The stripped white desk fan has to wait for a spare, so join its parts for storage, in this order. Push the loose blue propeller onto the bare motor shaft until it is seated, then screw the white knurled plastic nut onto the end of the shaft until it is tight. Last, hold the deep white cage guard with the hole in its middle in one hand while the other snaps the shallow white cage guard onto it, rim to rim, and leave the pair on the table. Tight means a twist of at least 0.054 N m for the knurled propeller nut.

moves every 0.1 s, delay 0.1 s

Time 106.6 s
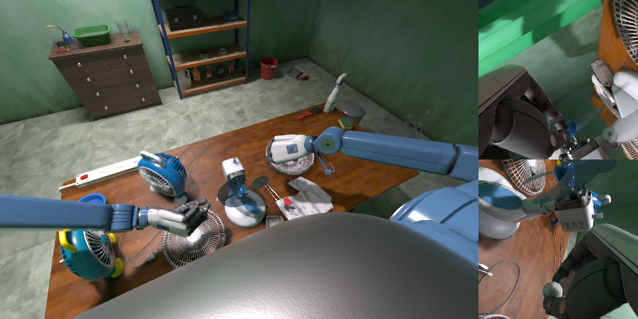C550 R542665399486577562403502476012t522544676i522589678m510564589r486561580l469559573e660577310 L469665339567519572428491569000t521445676i524427678m509438597r486442586l470443578e348560280

R506498483508502503500
R507498483508502503500
R509498482508503502500
R509498483508503502500
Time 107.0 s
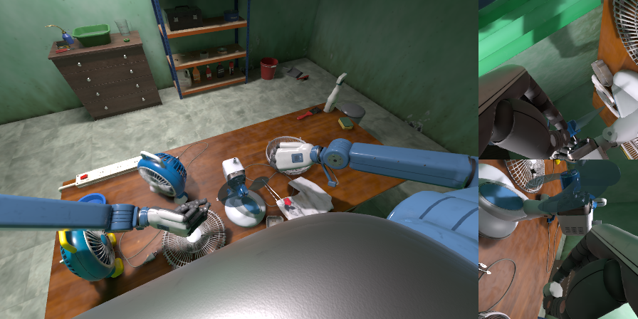C550 R545665394485569570402500478012t522544676i522589678m510564589r486561580l469559573e664576301 L469665339567519572428491569000t521445676i524427678m509438597r486442586l470443578e348560280

R510499479510504503500
R512498473514505505500e500532435
R513499464517505506500e497531423
R510500458518504507500
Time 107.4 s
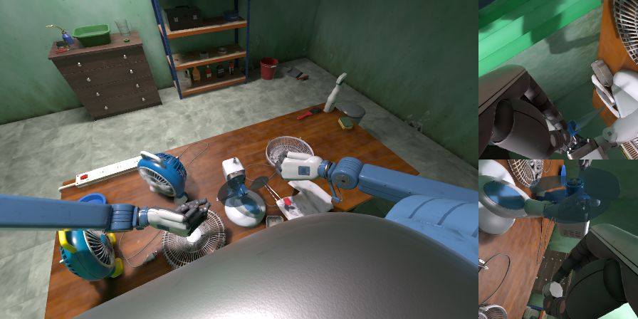C550 R550663385485557581401497484012t522544676i522589678m510564589r486561580l469559573e665587279 L469665339567519572428491569000t521445676i524427678m509438597r486442586l470443578e348560280

R503501454517503508500
R493502451517501508500
R484503449515498509500
R476505450513496509500e494506480
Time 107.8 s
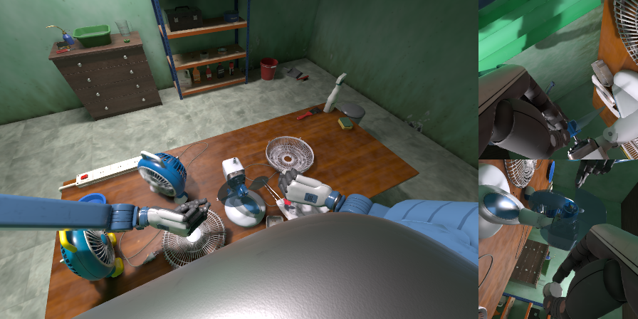C550 R550662368482534592402490485012t522544676i522589678m510564589r486561580l469559573e663595251 L469665340567519572428491569000t521445676i524427678m509438597r486442586l470443578e348560281

R472505452510494508500e496505492
R469506454510494508500e494511496
R465505456509493508500
R459505461509493508500
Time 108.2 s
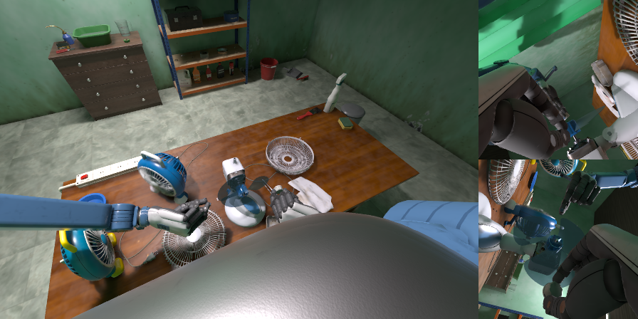C550 R538663349473517595405481476012t522544676i522589678m510564589r486561580l469559573e660598242 L469665340567519572428491569000t521445676i524427678m509438597r486442586l470443578e349560281

R454505470508494507500
R450504480507494506500
R453503491505495504500
R461502501503496503500
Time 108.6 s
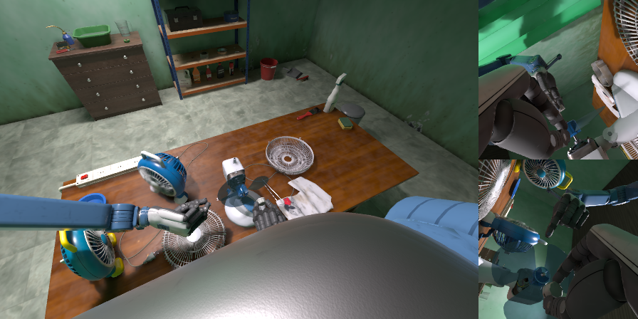C550 R520664338466503594409476468012t522544676i522589678m510564589r486561580l469559573e652610241 L469665340566519572428491569000t521445676i524427678m509438597r486442586l470443578e349560281

R473502507501496502500
R485500510500497501500e496511523
R493500509
hold
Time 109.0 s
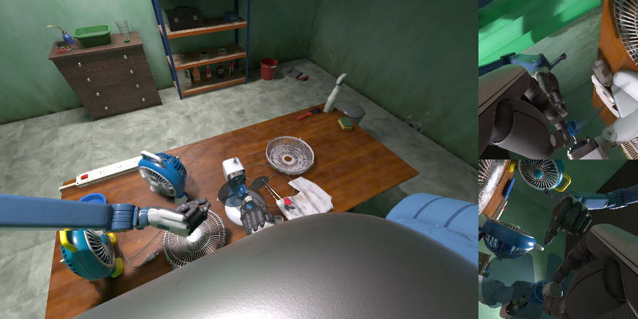C550 R510665341464500593410474465012t522544676i522589678m510564589r486561580l469559573e646620246 L469665340566519572428491569000t521445676i524427678m509438597r486442586l470443578e349560281

hold
hold
R499499499
hold
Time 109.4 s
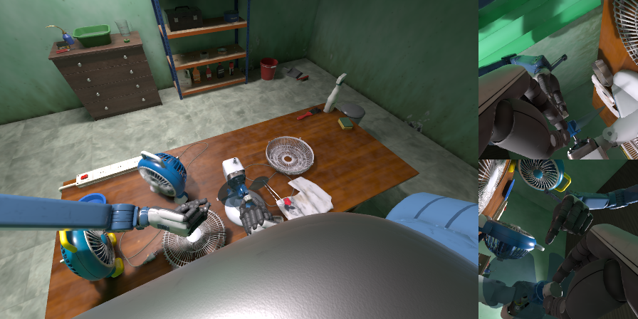C550 R510665341463500593410474464012t522544676i522589678m510564589r486561580l469559573e646620247 L469665340567519572428491569000t521445676i524427678m509438597r486442586l470443578e349560281

hold
R498500500500499500500 L503500503
R496500501 L507501506
R495501503500499500500 L511503511
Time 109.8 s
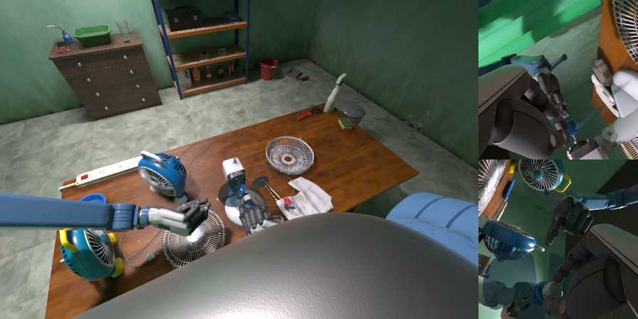C550 R509665342462500593411474464012t522544676i522589678m510564589r486561580l469559573e646620248 L470665341567519572428491569000t521445676i524427678m509438597r486442586l470443578e349560281

R495501503500499500500 L512504514500499499500
L513504514
R499499499500499500500 L512504511
L511503510501500500500t500497499
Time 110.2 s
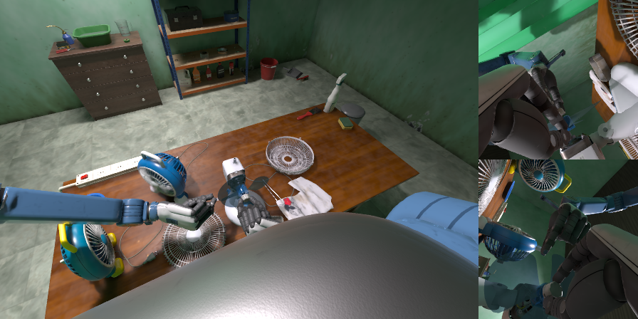C550 R508666343461500592411474463012t522544676i522589678m510564589r486561580l469559573e645622249 L475667346566518572427492568000t521445676i524427678m509438597r486442586l470443578e353563285

L510502509
R499499499 L509501509
L508501508
L507501507
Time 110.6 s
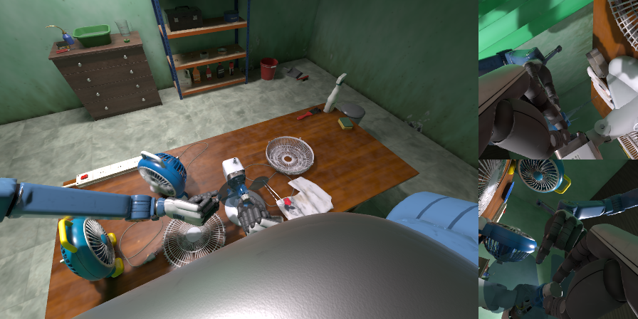C550 R508666343461500592411474462012t522544676i522589678m510564589r486561580l469559573e646622250 L479668351567518572428492569000t521444676i524427678m509438597r486442586l470443578e357566289

L505501505
L503500502
hold
L500499499
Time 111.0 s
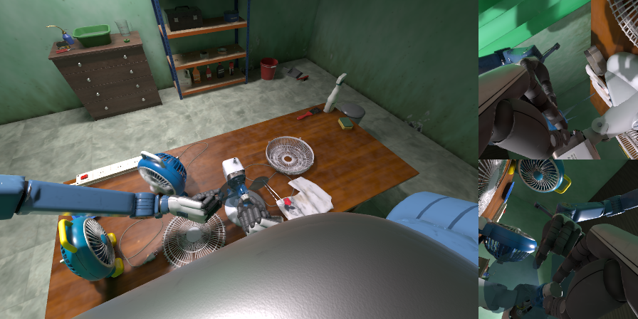C550 R508666343461500592411474462012t522544676i522589678m510564589r486561580l469559573e646622250 L481669353566518573428492568000t521444676i524427678m509438597r486442586l470443578e359567291

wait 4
R499499500
R499498501
R498498501
R498499501
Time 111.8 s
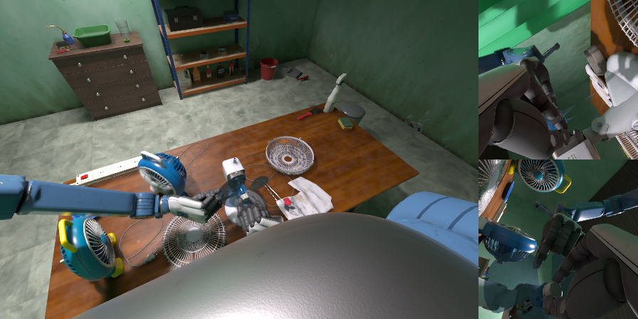C550 R507665343461500592411474462012t522544676i522589678m510564589r486561580l469559573e645622250 L481669353566518573428492568000t521444676i524427678m509438597r486442586l470443578e359567291

hold
R499499500
R499499500
R499499501
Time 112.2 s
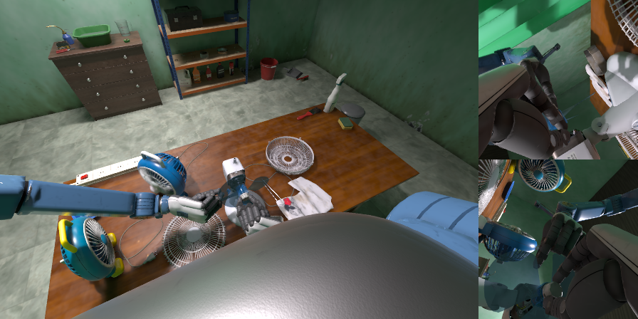C550 R507666344461500592411474462012t522543677i522589678m510564589r486561580l469559573e645622251 L481669353566518573428492568000t521444676i524427678m509438597r486442586l470443578e359567291

R499499501
hold
R500499499 Lt500498499
hold
hold
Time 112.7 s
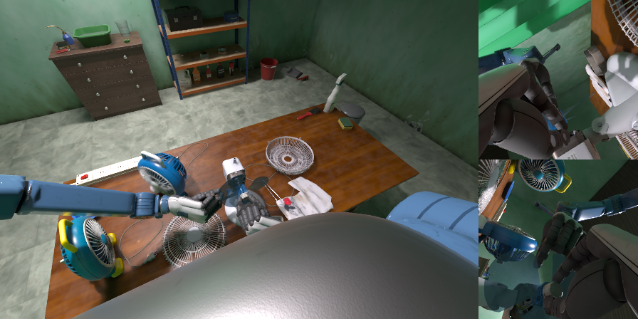C550 R507666344461500592411474462012t522544677i522589678m510564589r486561580l469559573e645622251 L481669353566518573428492568000t521445676i524427678m509438597r486442586l470443578e359567292

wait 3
R499499499500500501500
R499499499497500507500
R499499500495500514500
R500499500493500517500
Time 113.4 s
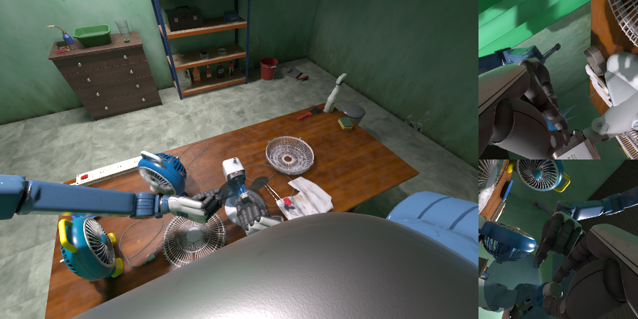C550 R507665344461500592412470463012t522544677i522589678m510564589r486561580l469559573e645623251 L481669353566518573428492568000t521445676i524427678m509438597r486442586l470443578e359567292

R500499500493500517500
R500499500493500518500
R499499500493501518500
R499499500493501518500
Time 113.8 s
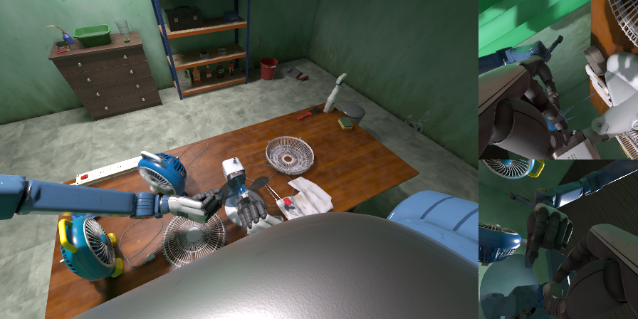C550 R507665344460501592423446467012t522544677i522589678m510564589r486561580l469559573e642626253 L481669353566518573428492568000t521445676i524427678m509438597r486442586l470443578e359567292

R499499500493501517500
R499499500493500517500
R499499500493501518500
R500499501493501518500
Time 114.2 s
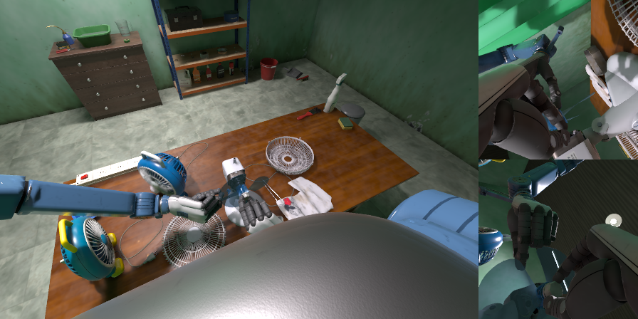C550 R507665344460501592439426474012t521543677i522589678m510564589r486561580l469559573e637631252 L481669353566518573428492568000t521445676i524427678m509438597r486442586l470443578e359567292

R500499500493501518500
R500499500493501518500
R499499500493501517500 Lt500497500
R499499500493501517500
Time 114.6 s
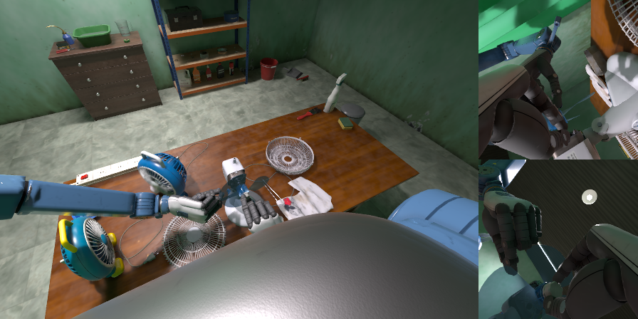C550 R507665345460500592460410483012t521543677i522589678m510564589r486561580l469559573e631636250 L481669353566518573428492568000t521445676i524427678m509438597r486442586l470443578e359567292

R499499500493500518500
R500499500492501518500
R500499501493501516500
R499500500495501510500
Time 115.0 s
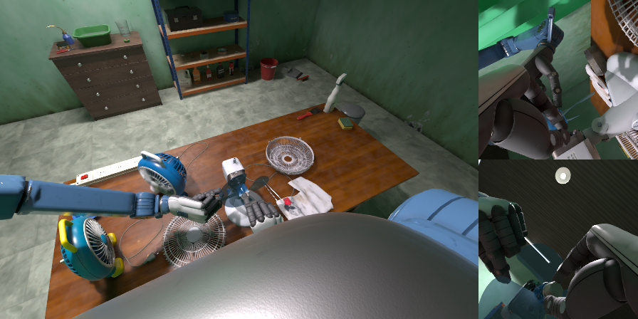C550 R507665345460500592486401494012t521544677i522589678m510564589r486561580l469559573e623642247 L481669353566518573428492568000t521444676i524427678m509438597r486442586l470443578e359567292

R499500500t502510498l500501499
hold
R500500500500500500500
hold
